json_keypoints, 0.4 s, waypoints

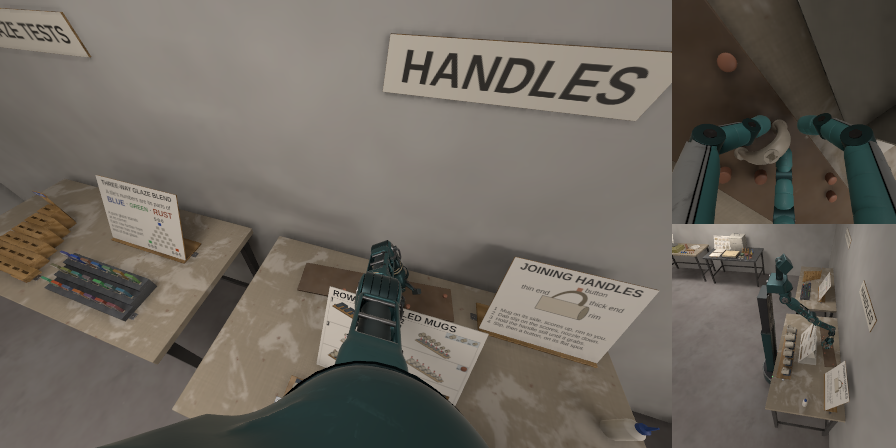R 535 -34 38, -28 4 -96, -49 85 18, 34, tips 0 -25 153, 22 12 152, -22 13 153. Base. Head 18 48. Camera 105 25 893, 64 21 -74, 31 -95 0
{"arm": {"points": [569.2, -39.1, 153.2, 548.2, -56.9, 33.4, 522.0, -10.9, 43.2], "thumb": [0.0, -25.1, 152.7], "index": [21.6, 12.5, 152.1], "middle": [-22.1, 12.8, 152.7]}, "base": [0.0, 0.0, 0.000], "head": [0.313, 0.839]}

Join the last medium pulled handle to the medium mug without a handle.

{"arm": {"points": [569.8, -39.1, 154.4, 547.1, -54.1, 35.1, 524.2, -13.7, 43.7], "thumb": [0.0, -19.1, 152.7], "index": [17.6, 10.5, 153.1], "middle": [-17.1, 9.8, 152.7]}, "base": [-0.1, 0.0, 0.000]}
